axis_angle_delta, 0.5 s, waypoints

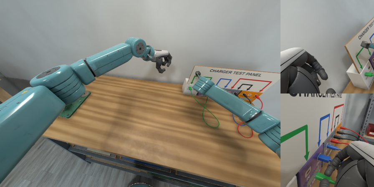R 614 -426 58, 57 -16 -81, -19 -98 6, 2, tips 18 34 106, 19 56 108, 7 45 63. L 637 -142 219, 6 -44 -90, -67 65 -36, 11, tips 17 -28 107, 18 -65 108, 6 -44 74. Base. Head 0 43. Camera 170 0 471, 73 0 -68, 0 -100 0

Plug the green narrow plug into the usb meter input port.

right position: 0.2 -0.1 0.0; rotation: -0.16 -0.82 0.56 0.2; gripper: 0.0; thumb: 0.0 0.4 -0.2; index: 0.0 -0.4 -0.3; middle: 0.0 0.0 0.1
left position: 0.0 0.0 0.0; rotation: -0.06 0.31 0.95 0.1; gripper: 1.1; thumb: 0.0 0.0 0.0; index: 0.0 0.0 0.0; middle: -0.1 0.0 0.0
base: 0.0 0.0 0.0
